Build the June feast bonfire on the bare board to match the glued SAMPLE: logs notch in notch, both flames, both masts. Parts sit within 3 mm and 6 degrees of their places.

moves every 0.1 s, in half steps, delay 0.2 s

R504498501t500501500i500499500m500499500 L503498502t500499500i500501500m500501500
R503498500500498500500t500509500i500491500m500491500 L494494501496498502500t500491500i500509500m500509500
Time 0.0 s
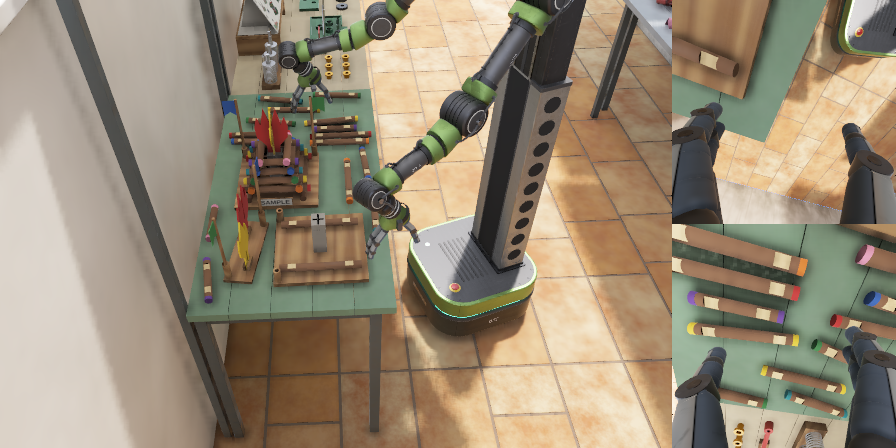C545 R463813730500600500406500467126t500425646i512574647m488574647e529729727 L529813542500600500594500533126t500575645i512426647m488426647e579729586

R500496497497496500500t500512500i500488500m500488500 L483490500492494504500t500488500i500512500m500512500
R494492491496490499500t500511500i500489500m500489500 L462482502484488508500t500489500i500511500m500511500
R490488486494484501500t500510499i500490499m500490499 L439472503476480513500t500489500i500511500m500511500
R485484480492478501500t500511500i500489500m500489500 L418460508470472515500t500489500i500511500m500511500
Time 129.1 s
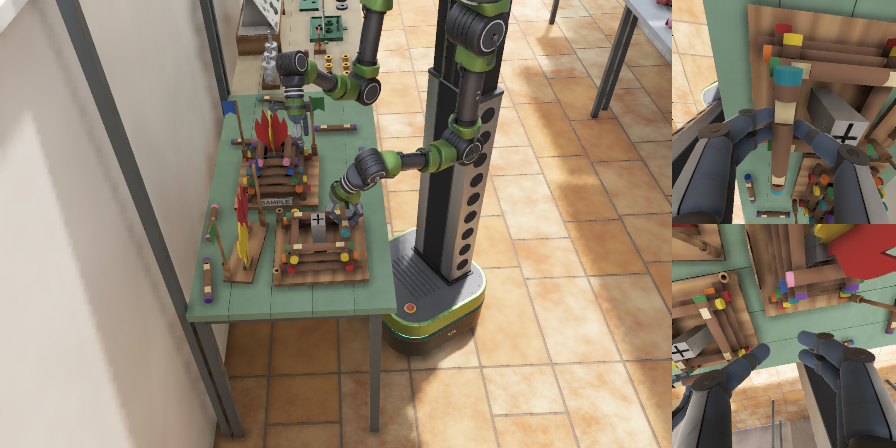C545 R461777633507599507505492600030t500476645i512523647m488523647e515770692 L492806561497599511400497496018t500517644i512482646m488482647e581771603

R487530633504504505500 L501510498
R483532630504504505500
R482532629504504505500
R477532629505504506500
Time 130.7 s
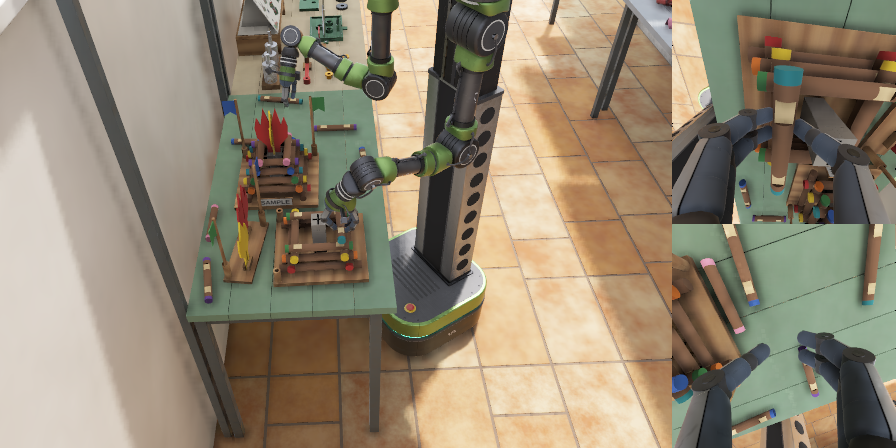C545 R442800721491598515521487597030t500476645i512523647m488523647e525771698 L491809560496599511400497495018t500517644i512482646m488482647e580771603

R451532624504500498500
R452536623502498497500
R453536621501496496500
R454540620501498496500
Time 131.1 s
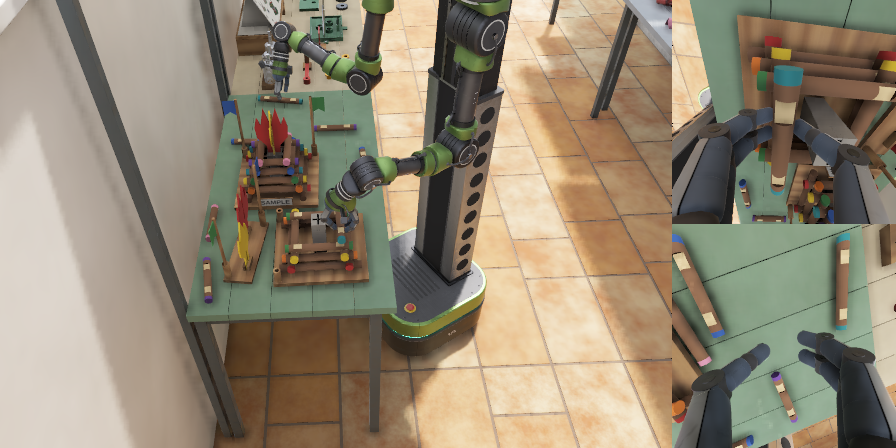C545 R433806743492598518522485596030t500476645i512523647m488523647e512770706 L491809560496599511400497495018t500517644i512482646m488482647e580771603

R454542620
R455548615
R458554610 Lt500480491i500518492m500520491
R464560595
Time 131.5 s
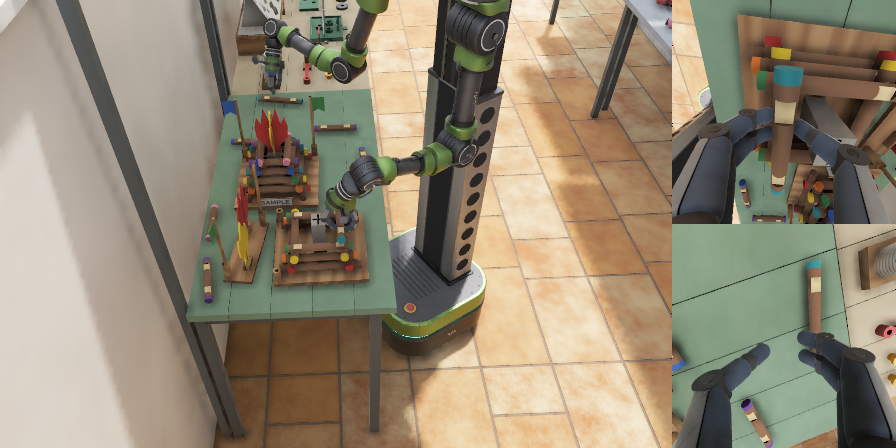C545 R424813765494598517520484597030t500476645i512523647m488523647e499765719 L491808560496599511400497495018t500517644i512482646m488482647e580771603

R471564575
R482560549
R493550524
R500530507
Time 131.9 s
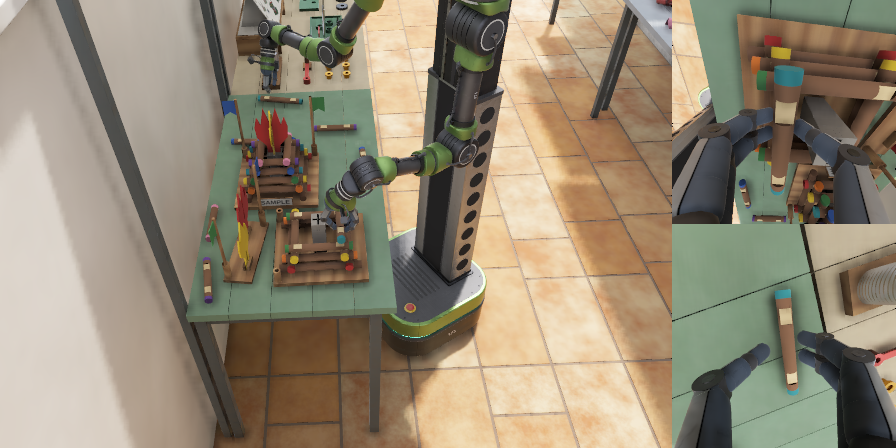C545 R417824782495598517520484597030t500476645i512523647m488523647e488756732 L491808560496599511400497495018t500517645i512482646m488483647e580771603

hold
hold
hold
hold
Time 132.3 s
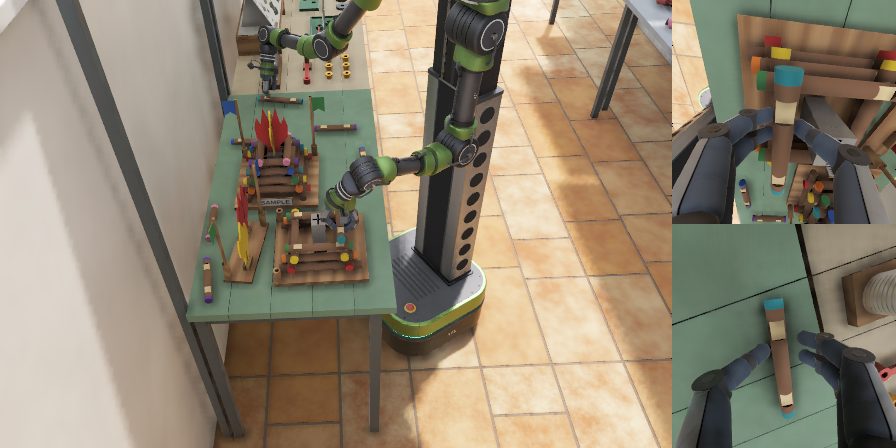C545 R416831785494598518520484597030t500476645i512523647m488523647e485753736 L491809560496599511400497495018t500517645i512482646m488483646e580771603

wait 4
R502496497
hold
hold
hold
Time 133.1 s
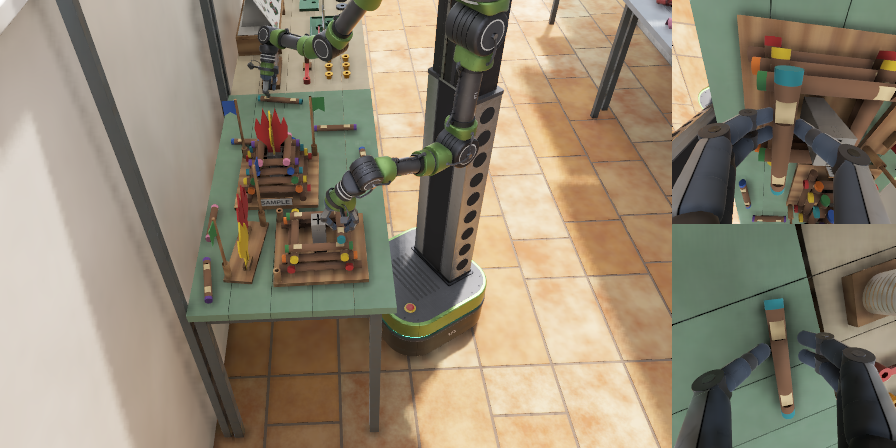C545 R416831785494598518520484597030t500476645i512523647m488523647e485753735 L491808560496599511400497495018t500517645i512482646m488483646e580771603

R504508498 L501512498502502501500
R502520497500500503500 L498524499504504501500
R502532497 L497532498
R502538497 L498532499t500485494i500513495m500515494
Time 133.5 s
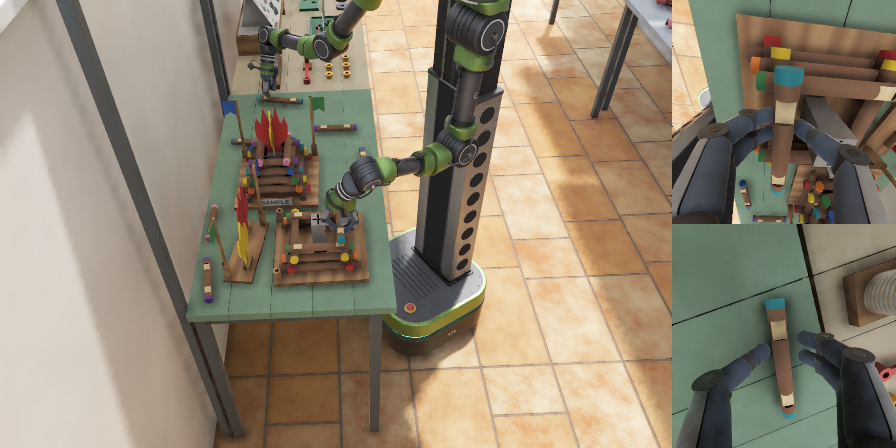C545 R416831785494598518520484597030t500476645i512523647m488523647e485753735 L491810560496599511400497496018t500517645i512482646m488483646e580771603

R501534498 L501528498t500495498i500505498m500505498
R503528500t500504500i500496500m500496500 L503524500t500501500i500499500m500499500
R504516498i500495500m500495500 Lt500502500i500498500m500498500
Rt500505500i500495500m500495500 Lt500503500i500497500m500497500
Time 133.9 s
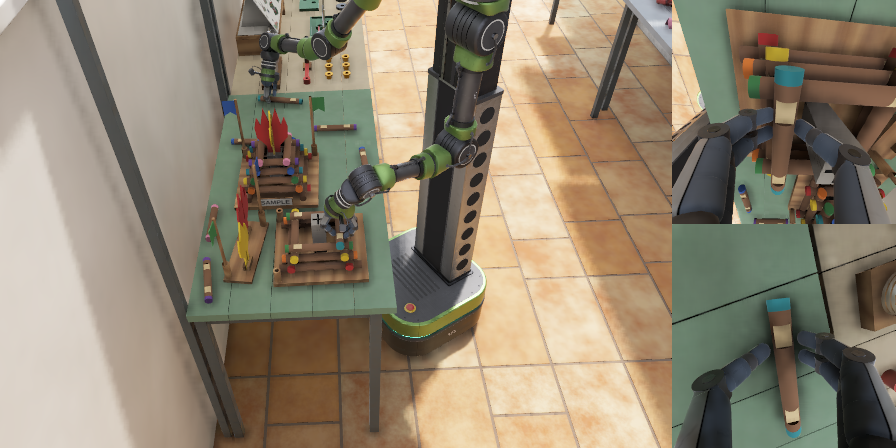C545 R416838785493598518520484597030t500476645i512523647m488523647e484752736 L490815560497599513400497497019t500519645i512482646m488482647e580771602

Rt500504500i500495500m500495500 Li500497500m500497500
Rt500499500i500499500m500499500 L503500500
Rt500508497i500493497m500493497 Lt500501500i500499500m500498500
Rt500516494i500487495m500487495 Lt500502501m500498500
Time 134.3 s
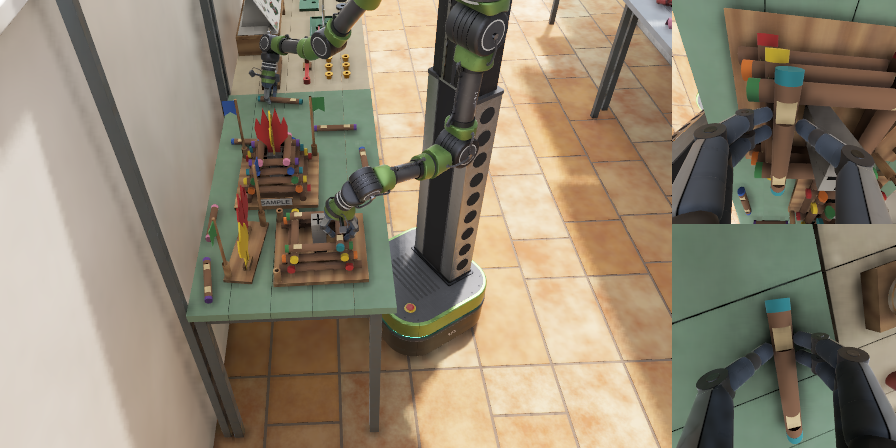C545 R416839784493598518521484597021t500480645i512518647m488519647e483752737 L490817559496599513400497497026t500522645i512478646m488479647e580771603

Rt500522490i500483493m500482493 Li500499501
L503496500
Ri500483493 L503486500t500501500
L503472500
L508454503500502500500
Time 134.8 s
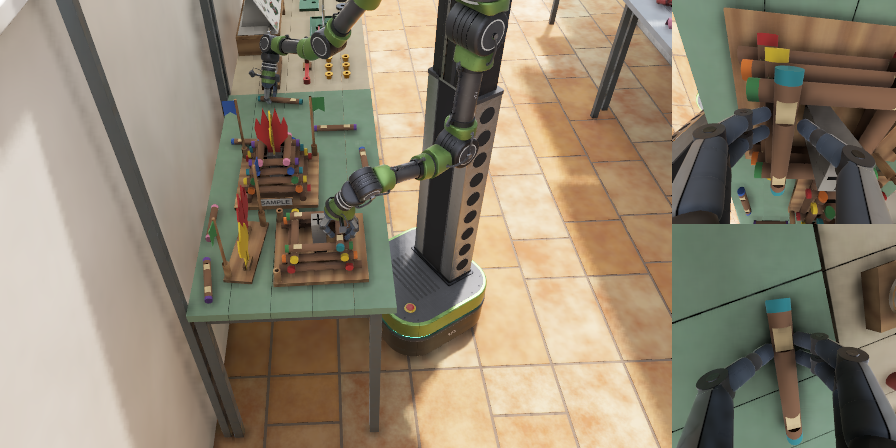C545 R416839785493598518521484597018t500482644i512517646m488517646e483752737 L490816560496599513400497497029t500524646i512477647m488477647e580771603

L516440509496506499500
R503496500 L535432523491512499500
R503492500 L554432538485516497500
R502480501 L567438548483518496500
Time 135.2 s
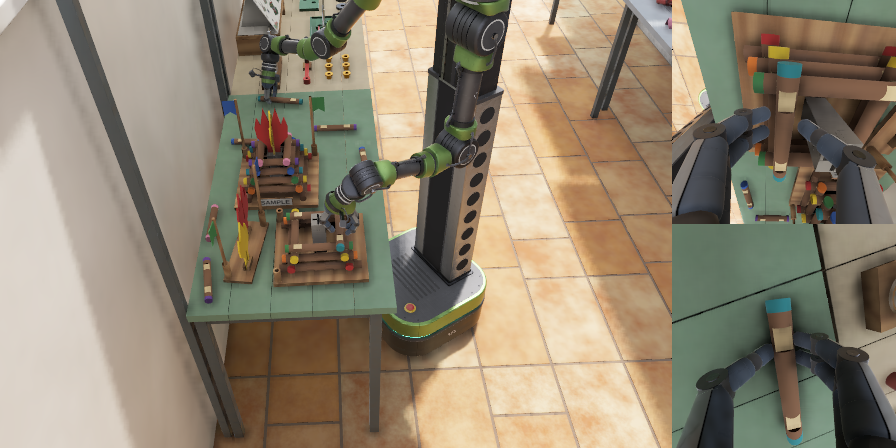C545 R416839784493598518521484597018t500482644i512517646m488517646e483752737 L491810560497599512400497498030t500524645i512477647m488477647e580771603

R502462501 L567450548485518497500
R502434497 L555464537490514497500
R503408492 L540476523494508498500
R505386486 L522488511
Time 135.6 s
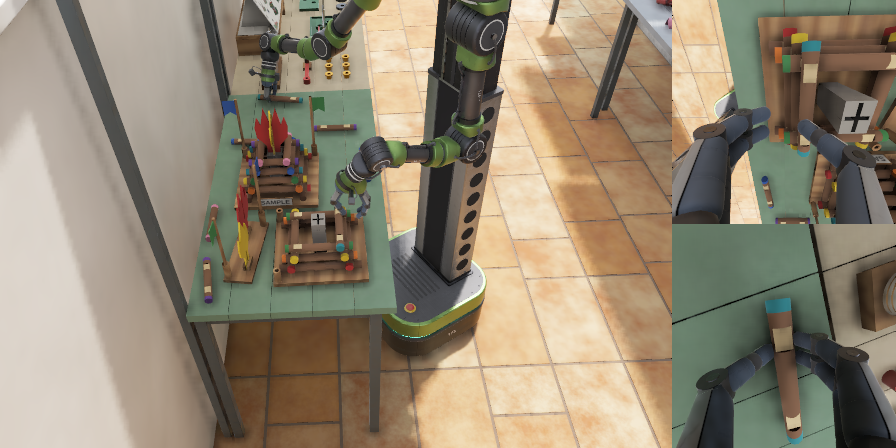C545 R416837785493598518521484597018t500482644i512517646m488518646e484753736 L501799567499600503400499509030t500524645i512477647m488477647e588771608

R506374477500502500500
R508370469500502503500 L504500501
R510370458503506507500
R514374446508510516500
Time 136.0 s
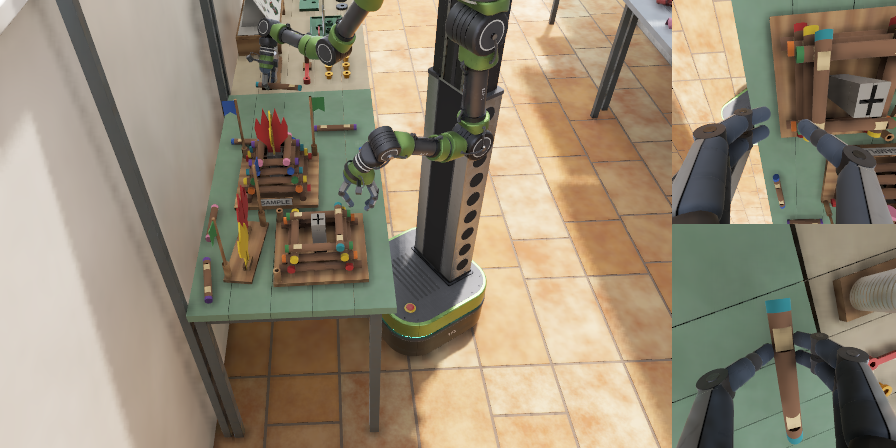C545 R416816782493598518521484596018t500482644i512517646m488518646e489757731 L506796570500600500401500512030t500524645i512477647m488477647e592770610

R518380434511516523500
R520388421511516525500
R521396412507516525500
R522404403501514523500
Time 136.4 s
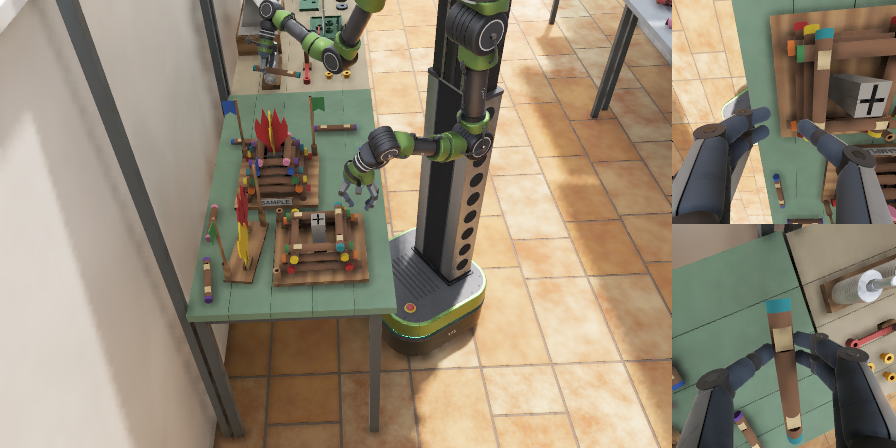C545 R417797774486596523527482594018t500482644i512517646m488518646e494762725 L506796571500600500401500512030t500524645i512477647m488477647e592770610

R521412397497510522500
R523422391493508520500 L502498501
R524430387491504516500
R526438381487502511500
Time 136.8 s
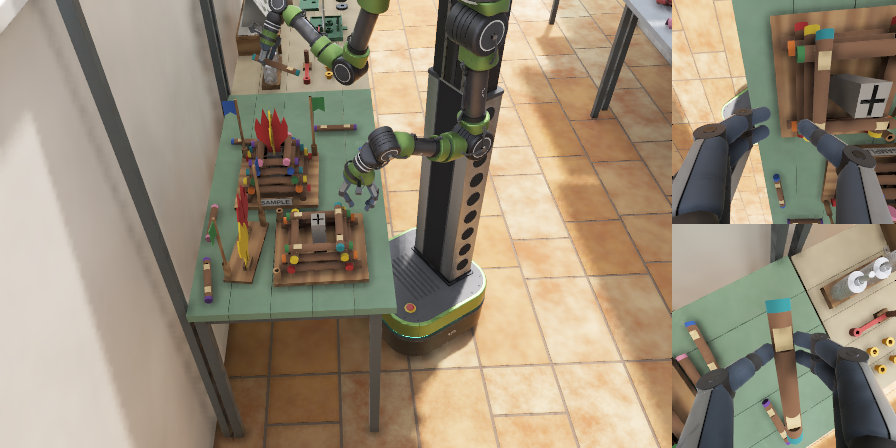C545 R421779758474593527538484591018t500482644i512517646m488518646e503767715 L506796570500600500401500512030t500524645i512477647m488477647e592770610

R525444378487500508500
R526450376487498505500
R525456375485496504500
R526462374486492502500
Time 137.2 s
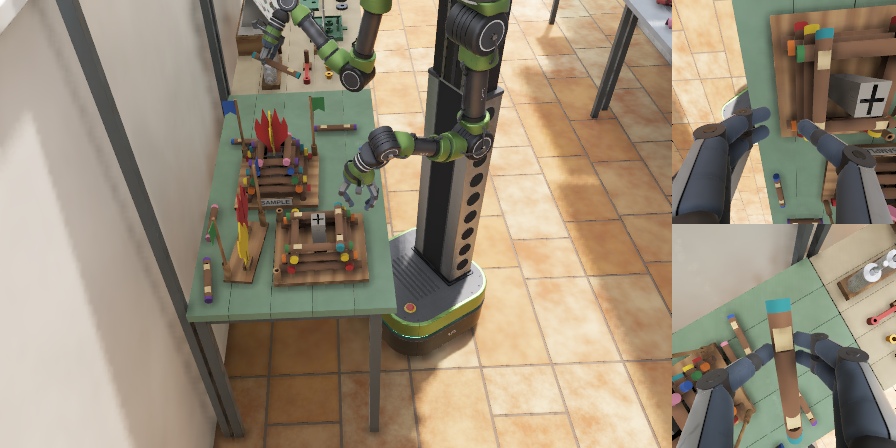C545 R424768737467592522541493591018t500482644i512517646m488518646e509769708 L506796571500600500401500512030t500524645i512477647m488477647e592770610

R527466372487488501500
R528472370490482500500
R527474369490476500500t500519492m500482493
R527480369493470500500
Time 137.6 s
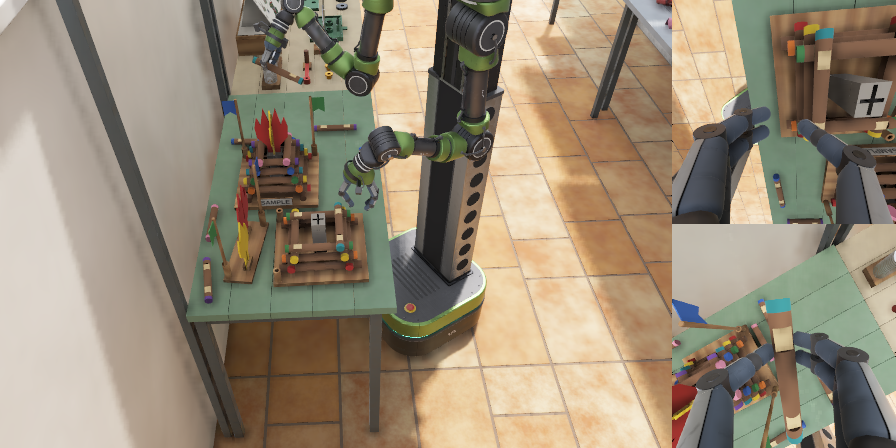C545 R429761715465593514537500593018t500482644i512517646m488518646e513770703 L506796570500600500401500512030t500524645i512477647m488477647e592770610

R526482371493468500500
R524486370494464501500
R525488368496462499500
R525492368496460499500
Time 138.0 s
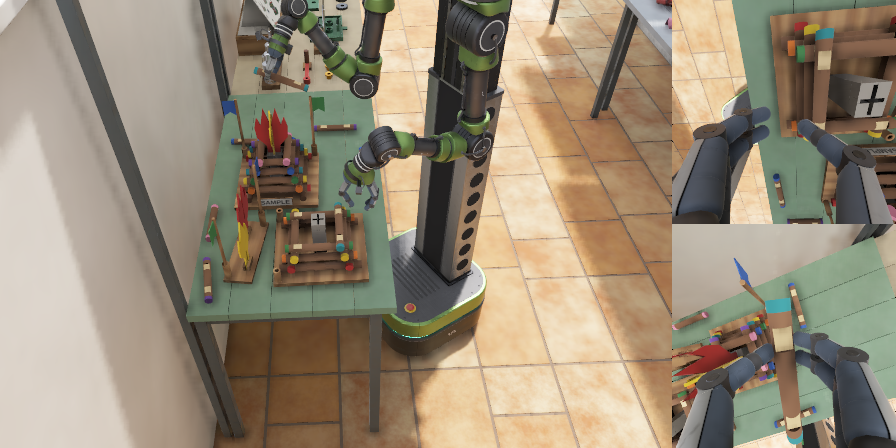C545 R433757691464593504522504597018t500482644i512517646m488517646e514770700 L506796570500600500401500512030t500524645i512477647m488477647e592770610

R525494368498458499500
R525496368500456500500
R525498365500456500500
R525500365502454501500
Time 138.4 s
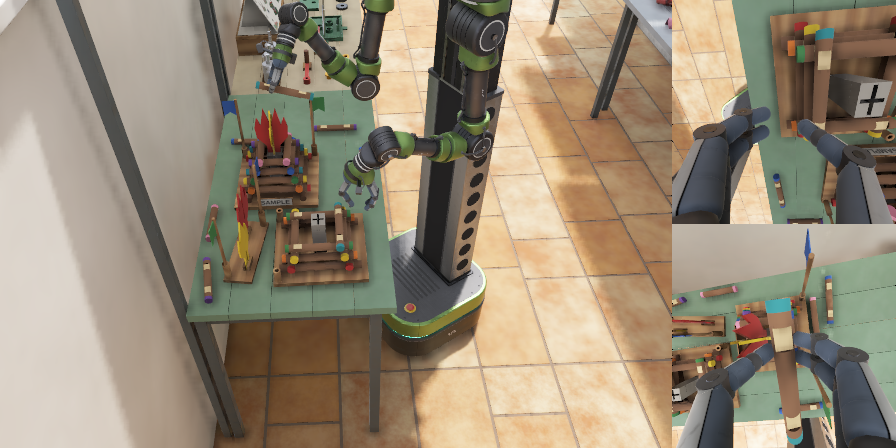C545 R437755668464593494499506600018t500482644i512517646m488517646e513770697 L506796570500600500401500512030t500524645i512477647m488477647e592770610

R523502367502454501500
R523504367503452502500
R523508367503454502500
R523510367505452503500
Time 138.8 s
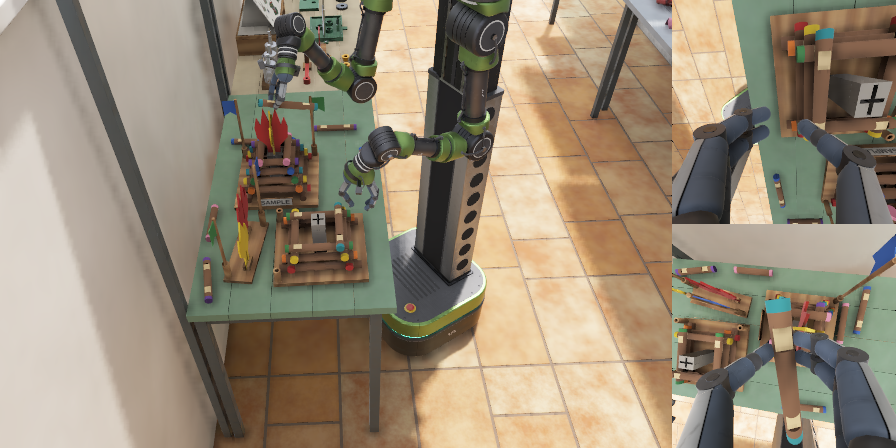C545 R442755644466593486473504596018t500482644i512517646m488517646e508769691 L506796570500600500401500512030t500524645i512477647m488477647e592770610

R525514368507452505500
R525518368508452506500
R524522370508454506500
R523528371508454506500
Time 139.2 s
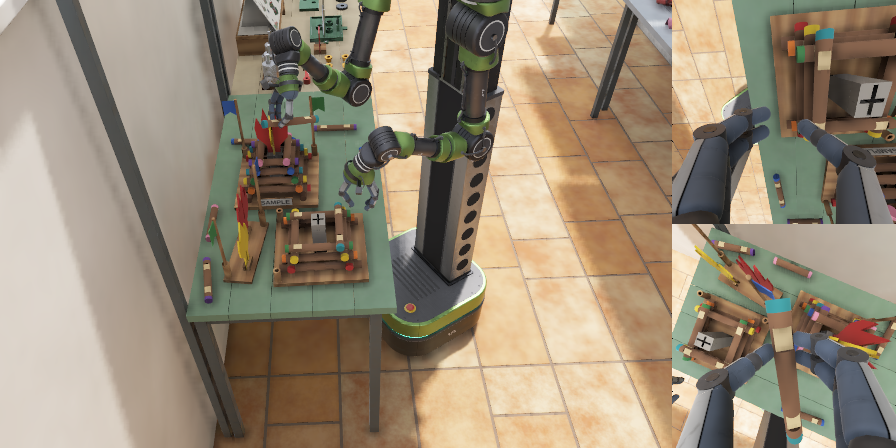C545 R447758618469593480444499583018t500482644i512517646m488517646e502766680 L506796570500600500401500512030t500524645i512477647m488477647e592770610

R522532376510454507500
R523538379510454507500
R523544384513454506500
R522550390514456505500
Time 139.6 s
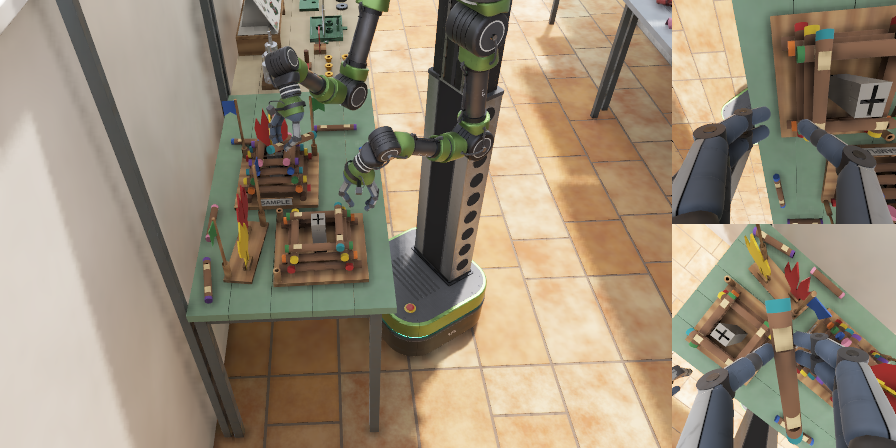C545 R450762598471593478426493567018t500482644i512517646m488517646e499763671 L506796570500600500401500512030t500524645i512477647m488477647e592770610

R519556398517456504500
R517562407519458501500
R515568417520458499500
R514572429522460496500
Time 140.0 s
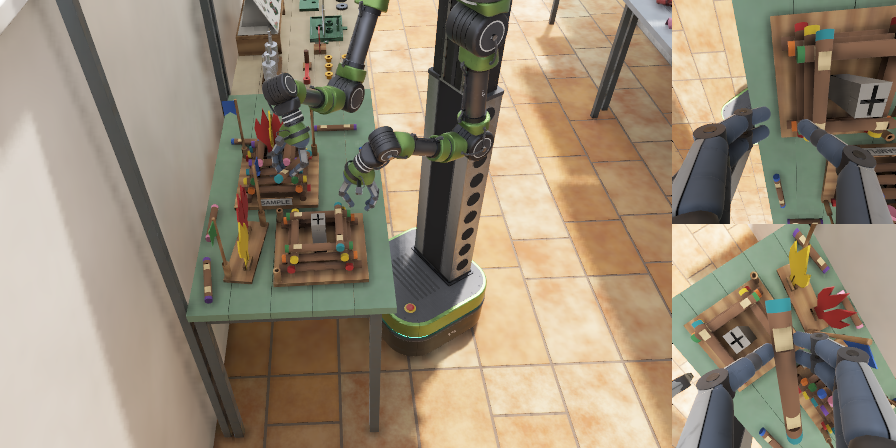C545 R454771577474594479411485543018t500482644i512517646m488517646e497757659 L506796570500600500401500512030t500524645i512477647m488477647e592770610

R511576439521460495500
R510586448516464494500
R510596458512468496500
R508602471507476497500
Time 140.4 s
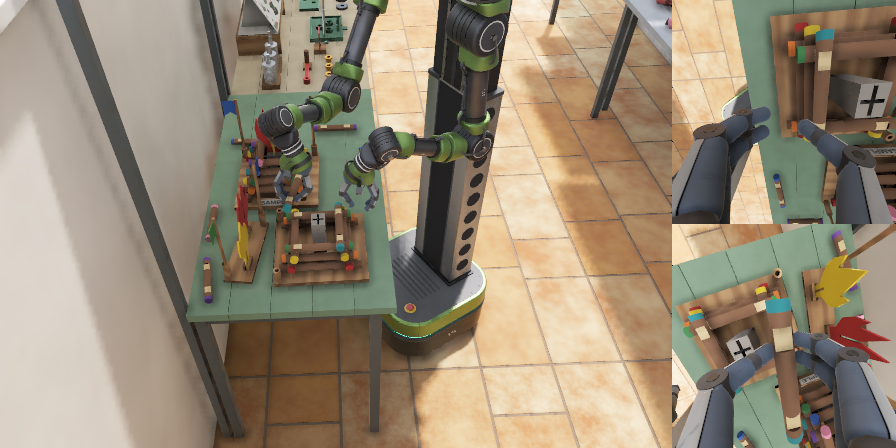C545 R456784564480597486403483517018t500482644i512517646m488517646e493748646 L506796570500600500401500512030t500524645i512477647m488477647e593770611

R506600482503482500500
R503584492
R501560498
R502534501
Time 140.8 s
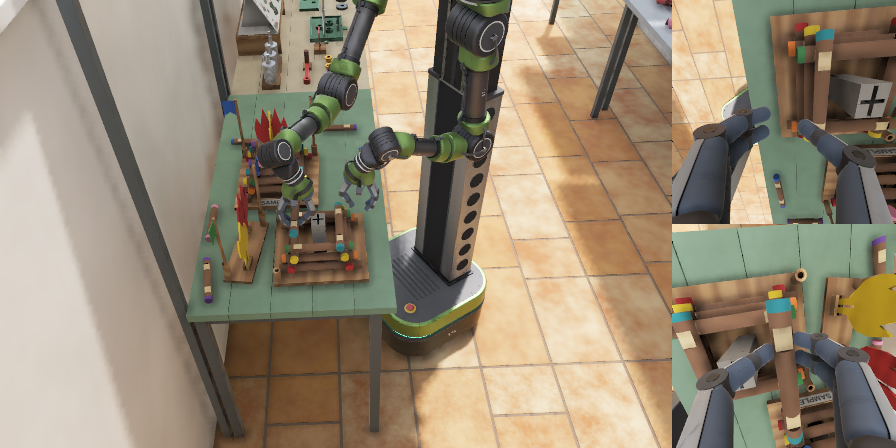C545 R458802557484598490401484500018t500482644i512517646m488517646e491741639 L506796570500600500401500512030t500524645i512477647m488477647e593770611

hold
hold
hold
hold
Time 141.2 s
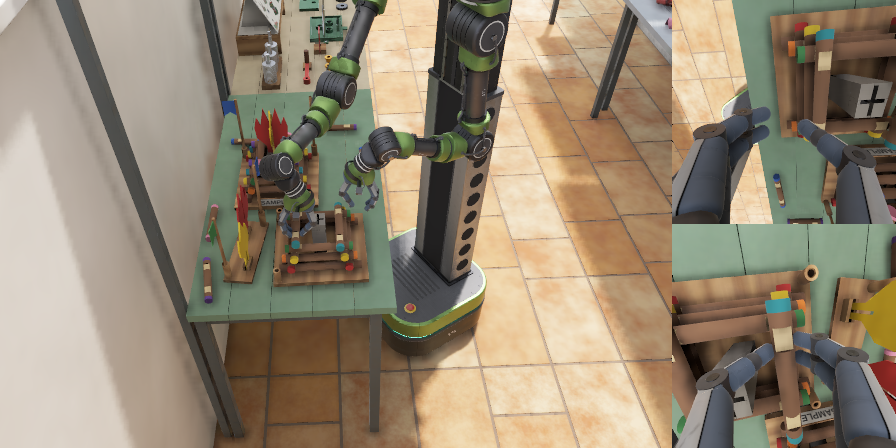C545 R458810556484598489401484498018t500482644i512517646m488517646e491739637 L506796570500600500401500512030t500524645i512477647m488477647e593770611

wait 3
R501498506
R500498507 L501500506
hold
Rt500519493i500482493m500481492
L500498503
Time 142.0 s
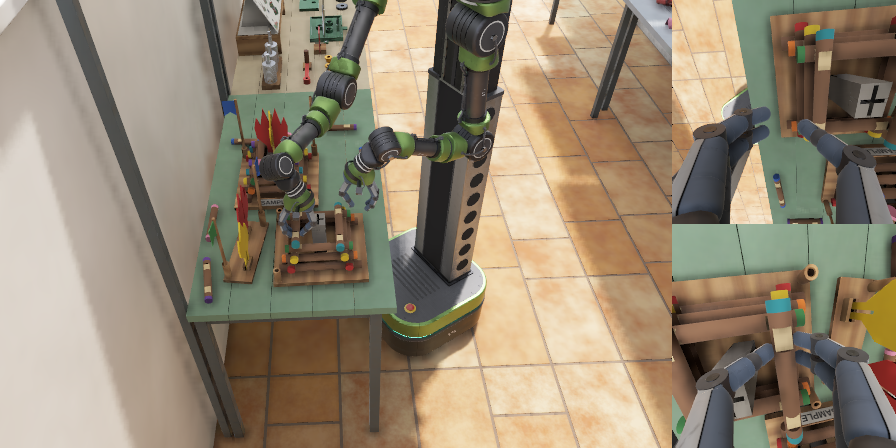C545 R458810557484598489401484498018t500482644i512517646m488517646e491740637 L506796570500600500401500512030t500524645i512477647m488477647e593770611

hold
hold
R505508503
R507516505501500498500
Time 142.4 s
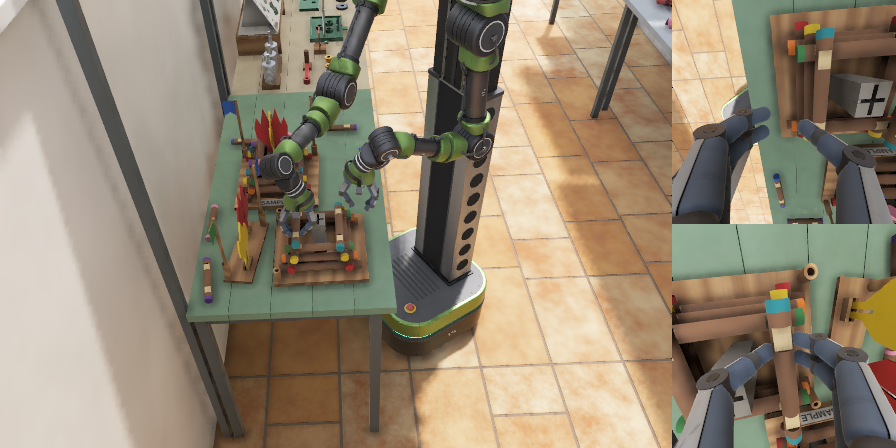C545 R458810557484598489401484498018t500481645i512516646m488517646e491740638 L506796571500600500401500512030t500524645i512477647m488477647e593770611

R507522505
R505522503t500515494i500487495m500487495
R503520502t500505499i500496499m500495499
R503516502t500499500i500501500m500501500
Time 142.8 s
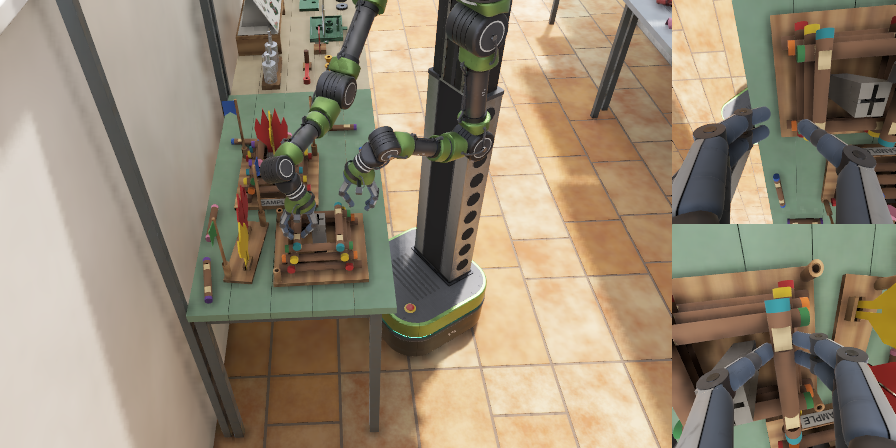C545 R458813557485598490401485498018t500481645i512516646m488517646e491739637 L506796571500600500401500512030t500524645i512477647m488477647e593770611

R502508501t500498500i500502500m500502500
R502502504t500497500i500503500m500503500
R502486504
R504466505t500498500i500502500
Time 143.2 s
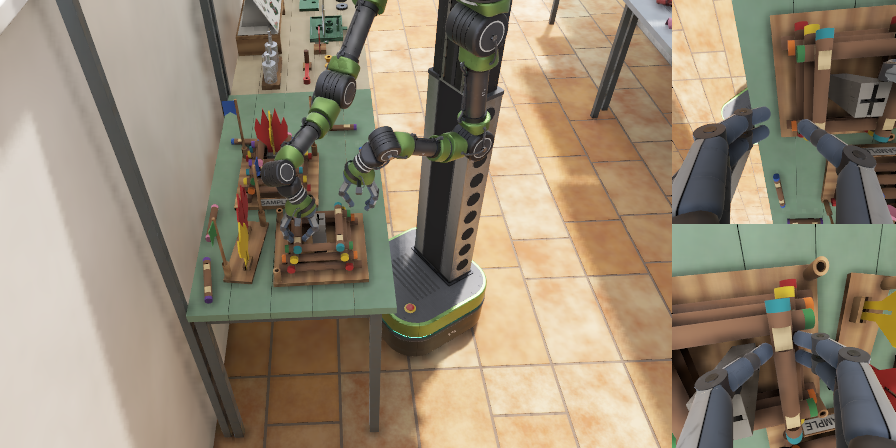C545 R459816557485598489401485498023t500479645i512519646m488519647e491738636 L506796570500600500401500512030t500524645i512477647m488477647e593770611

R503434507t500500499i500501500
R504410512t500499500i500502500m500502500
R505398528499500502500i500502500
R508402545495504504500m500502500
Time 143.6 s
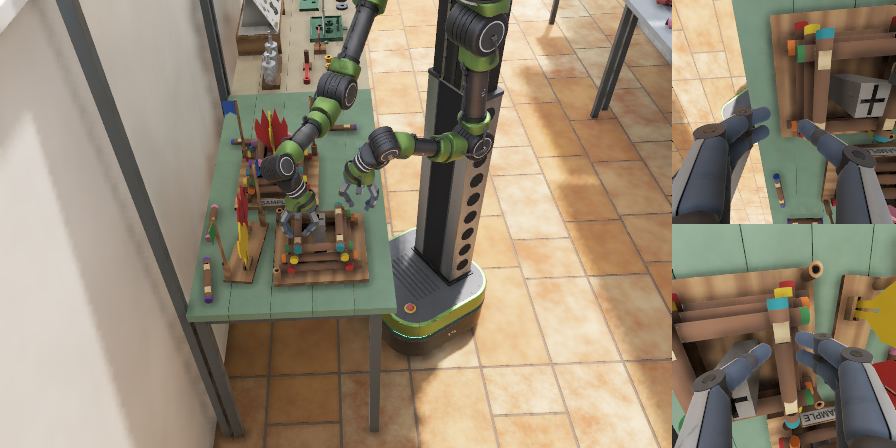C545 R459807557485598489401485498026t500477645i512521646m488521647e492741639 L506796570500600500401500512030t500524645i512477647m488477647e593770611

R510418559487508508500
R513436568479514509500i500501500m500501500
R517450586473518510500
R520458600471518509500
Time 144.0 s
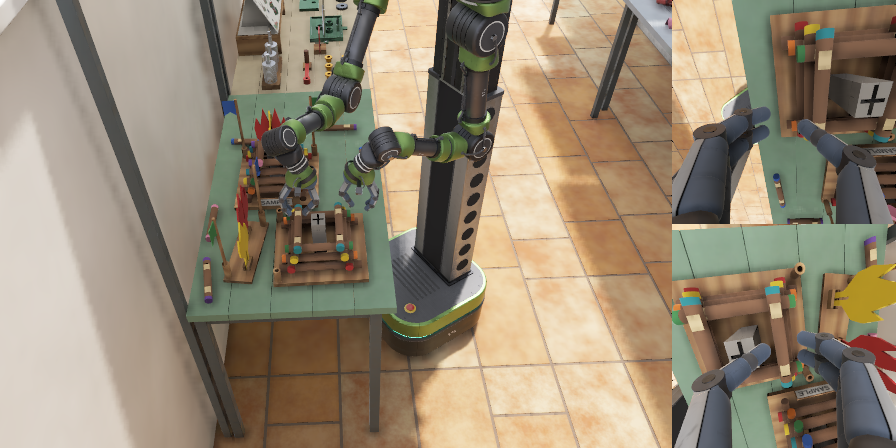C545 R460793564481597485402482502029t500477645i512522646m488523647e495748645 L506796570500600500401500512030t500524645i512477647m488477647e593770611

R521468618473516508500t500499500
R523478629477514508500
R525490638481512506500
R525498638485510507500
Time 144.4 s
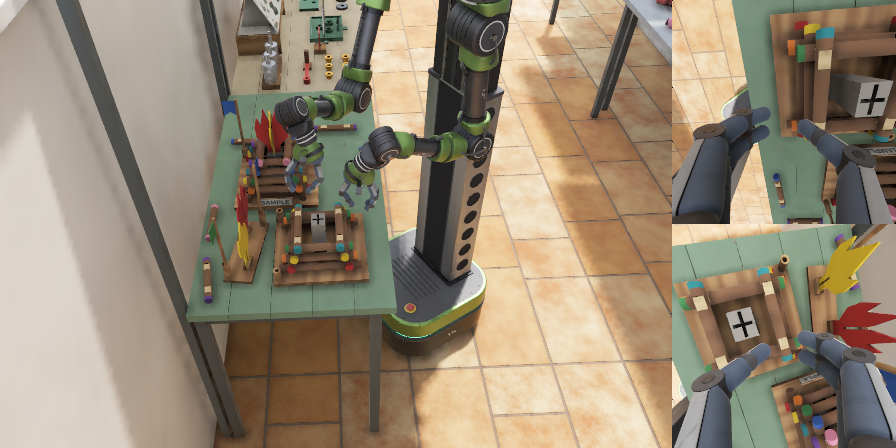C545 R463786582474592471404478515030t500476645i512523646m488523647e503762664 L506796571500600500401500512030t500524645i512477647m488477647e593770611

R525506638490508507500
R522510638493508507500
R516512636496508509500
R509514636499510509500
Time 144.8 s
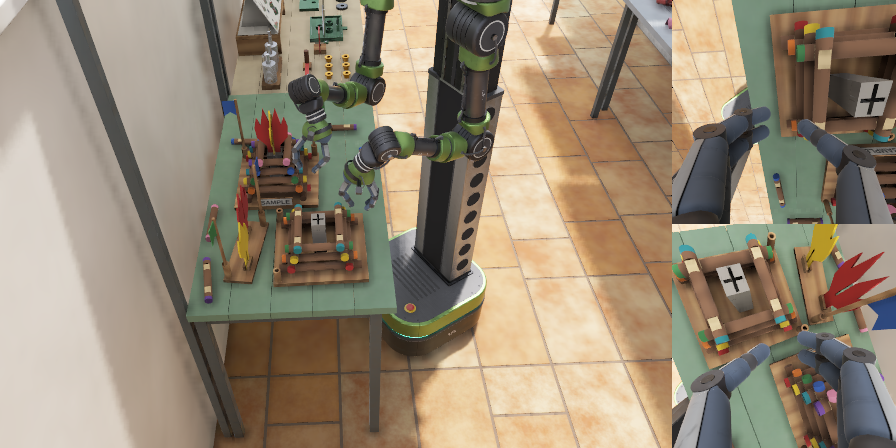C545 R467785606468588464406475523030t500476645i512523646m488523647e515770687 L506796571500600500401500512030t500524645i512477647m488477647e593770610

R500514635501516506500
R490514635503526502500
R478514631506534499500
R467514629506540499500
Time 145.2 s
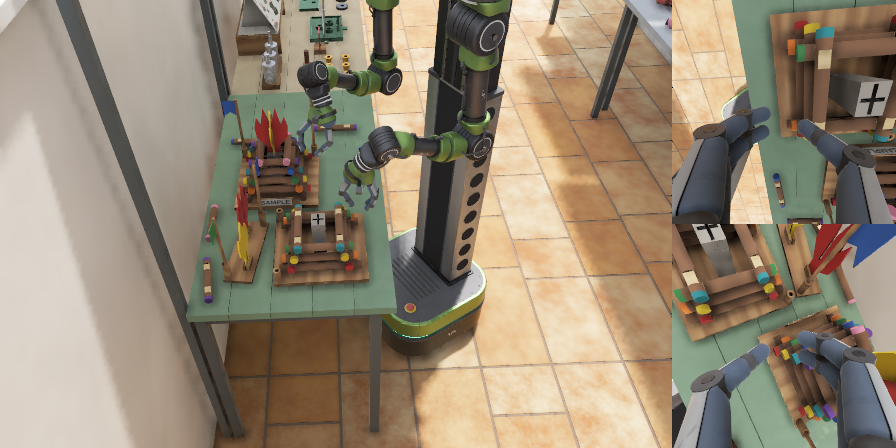C545 R467788630462586465409472530030t500476645i512523646m488523647e531770704 L506796571500600500401500512030t500524645i512477647m488477647e592770610

R458514622507544497500
R449514616505548496500
R444514607503548495500
R437514600503548495500
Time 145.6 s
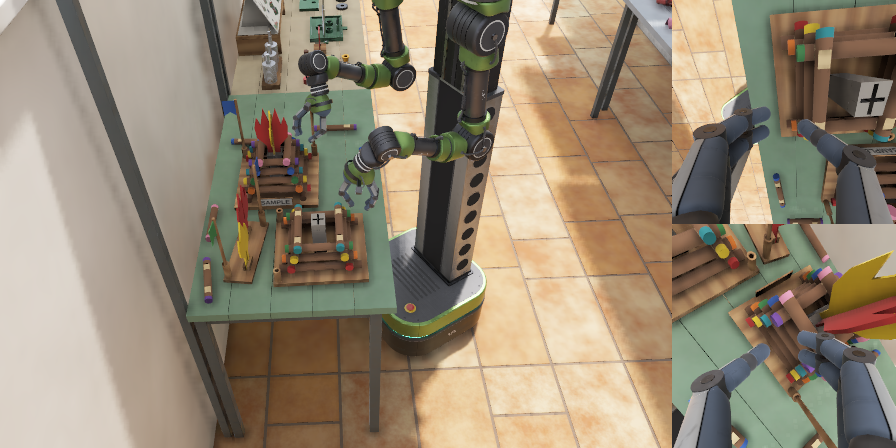C545 R460790655456587479420473553030t500476645i512523646m488523647e544768707 L506796571500600500401500512030t500524645i512477647m488477647e592770610

R430512592502548494500
R424512586503548492500
R420510581500548490500
R417510576501548488500
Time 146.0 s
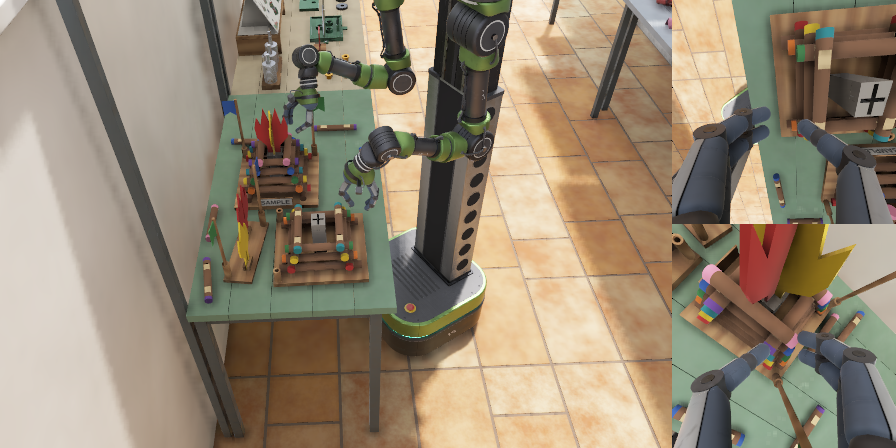C545 R450793670455589491435475572030t500476645i512523646m488523647e544769702 L506796571500600500401500512030t500524645i512477647m488477647e592770610

R413510573498546486500
R410512571499544484500
R407514572498542482500
R405520572498542479500
